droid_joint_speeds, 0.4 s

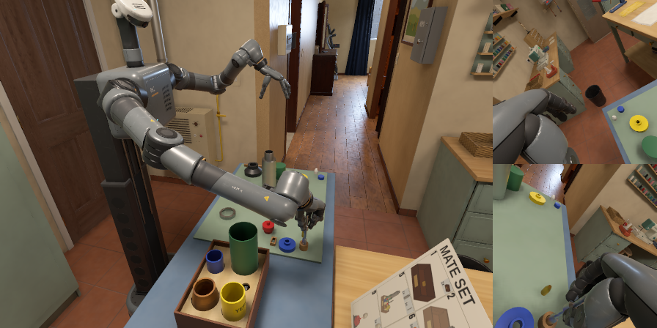R joints 55 55 -71 39 -47 54 102, 679 -345 107, 0 0 -100, 64 77 0, 7, tips 17 35 123, 25 60 124, 6 57 124, -13 40 64. L joints 42 60 -21 125 53 -96 51, 568 215 376, 0 0 -100, -100 0 0, 96, tips 17 13 122, 29 -106 123, 6 -107 125, -18 -107 121. Torso joints 801. Base. Camera 589 -1010 663, -12 88 -46, 99 11 -4

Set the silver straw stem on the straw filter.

[0.00, 0.33, 0.08, 0.11, 0.05, 0.12, 0.09, 1.00, 0.000, 0.000, 0.000, -0.002, -0.003, -0.001, 0.000, 0.000, 0.000, 0.000, 0.000, -0.011, 0.01, -0.01, -0.01, -0.01, 0.00, 0.00, 0.00, 0.00, 0.000, 0.000, 0.000, 0.000, 0.000, 0.000, 0.000, 0.000, 0.000, 0.000, 0.000, 0.000, 0.000, 0.000, 0.000, 0.000]
